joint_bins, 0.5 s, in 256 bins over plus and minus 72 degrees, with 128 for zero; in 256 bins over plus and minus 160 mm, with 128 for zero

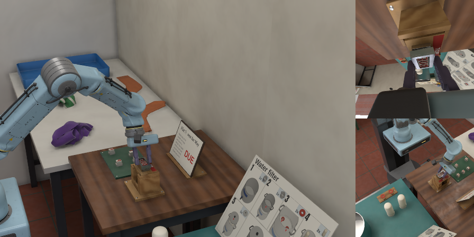R joints 19 41 34 98 -72 77 -73, 580 -43 119, -5 -40 -92, 100 -1 -5, 34. Torso joints 521. Base. Camera 96 -1497 991, 36 83 -42, 91 -41 -1

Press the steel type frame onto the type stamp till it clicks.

128 129 128 128 128 127 129 86 128 128 128 128
